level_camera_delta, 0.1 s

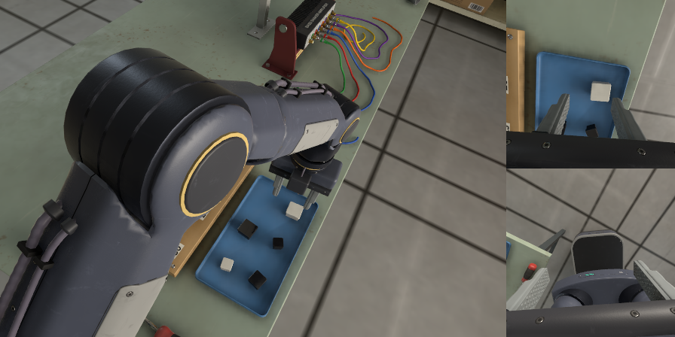R 151 267 -196, 0 100 0, 8 0 -100, 110. L 145 560 339, -1 100 0, 92 1 -39, 54. Camera 626, 10 81 57, 99 -12 0

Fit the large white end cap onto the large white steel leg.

R500500500500500500500 L512520496500499499500
